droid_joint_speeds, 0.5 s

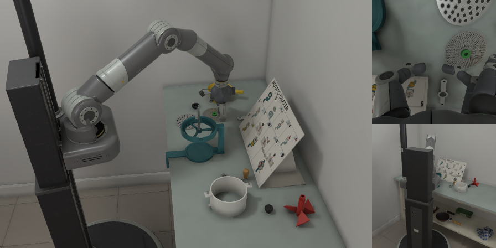R joints -18 58 7 75 -23 56 -66, 674 251 64, 0 0 -100, 19 98 0, 34, tips 0 -30 158, 30 124 158, 0 28 160, -30 124 158. Torso joints 782. Base. Camera 109 -1257 1212, 20 78 -60, 96 -27 -3

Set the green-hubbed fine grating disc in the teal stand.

[-0.11, 0.00, -0.11, -0.06, 0.12, 0.06, 0.48, 0.78, 0.000, 0.000, 0.000, 0.000, 0.000, 0.000, 0.000, 0.000, 0.000, 0.000, 0.000, 0.000, 0.000, 0.000, 0.000, 0.000]
